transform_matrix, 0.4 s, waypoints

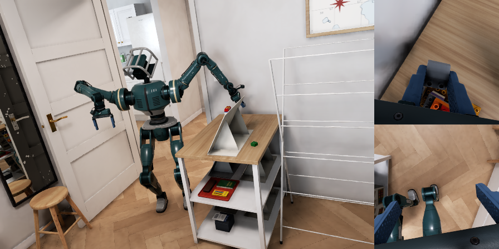R 409 -255 998, 0 0 -100, 0 -100 0, 110. L -41 718 882, -20 48 -85, 96 -8 -27, 30. Base. Camera 2115 516 1531, -94 -12 -33, -7 98 -17
right matrix: 1.000 -0.002 0.002 0.409 -0.002 -1.000 -0.001 -0.255 0.002 0.001 -1.000 0.998; gripper: 0.110
left matrix: 0.194 0.960 -0.202 -0.041 0.873 -0.075 0.481 0.718 0.447 -0.269 -0.853 0.882; gripper: 0.030
base: 0.000 0.000 0.000

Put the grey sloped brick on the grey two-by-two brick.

right matrix: 1.000 -0.002 0.002 0.409 -0.002 -1.000 0.000 -0.255 0.002 0.000 -1.000 0.997
left matrix: -0.156 0.916 -0.369 -0.055 0.759 0.350 0.549 0.710 0.632 -0.194 -0.750 0.893; gripper: 0.000
